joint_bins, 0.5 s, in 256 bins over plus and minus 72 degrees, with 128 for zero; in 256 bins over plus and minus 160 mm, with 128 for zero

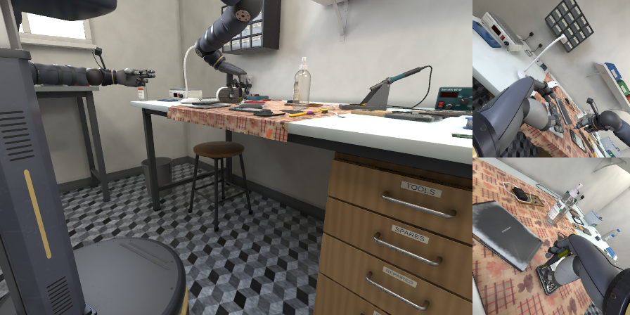R joints 65 19 -92 81 30 -103 125, 587 -163 818, 9 -13 -99, 49 -86 16, 22, tips 15 28 124, 24 66 126, 6 66 125, -10 41 66, -22 39 59. L joints -17 27 7 103 120 -36 -3, 470 230 904, 29 -96 0, -96 -29 0, 35, tips 15 -22 124, 24 -72 125, 6 -72 125, -10 -40 66, -22 -39 59. Torso joints 704. Base. Camera -283 -670 856, 82 49 -29, 52 -86 0

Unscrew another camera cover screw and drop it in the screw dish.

128 128 128 128 128 128 128 21 128 131 128 128 123 128 128 123 128 128 128 128 128 128 128 128 128 128 128 128 128 128 92 128 128 128 128 128 128 128 128 128 128 128 128 128 128 128 128 128 128 128
